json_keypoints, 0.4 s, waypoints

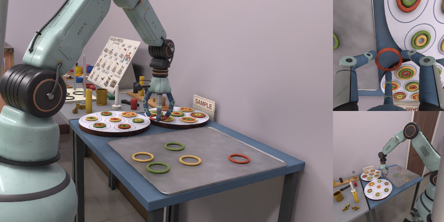R 472 133 67, 0 0 -100, 59 81 0, 63, tips 0 -38 147, 34 20 147, -35 20 146. Base. Camera -294 -832 419, 62 74 -26, 78 -63 5
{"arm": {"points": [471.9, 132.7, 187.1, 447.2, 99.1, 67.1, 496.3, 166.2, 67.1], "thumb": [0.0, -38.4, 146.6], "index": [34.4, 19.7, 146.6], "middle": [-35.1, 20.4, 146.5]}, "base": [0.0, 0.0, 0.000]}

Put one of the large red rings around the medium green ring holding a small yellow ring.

{"arm": {"points": [444.2, 211.0, 179.8, 424.1, 183.4, 59.8, 464.2, 238.6, 59.8], "thumb": [0.0, -35.0, 146.0], "index": [30.4, 17.2, 145.9], "middle": [-32.0, 18.4, 146.9]}, "base": [-0.3, -0.2, 0.000]}
